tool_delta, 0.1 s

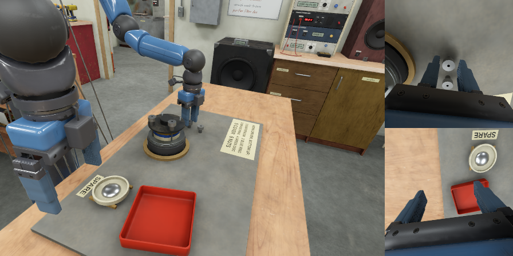R -174 258 244, 0 100 0, 18 0 98, 94. L 17 393 700, 0 100 0, 69 0 72, 36. Base. Camera 1287, 4 52 85, 100 -7 0

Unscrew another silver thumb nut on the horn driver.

R500500500 L500500478500500510500 B500500500
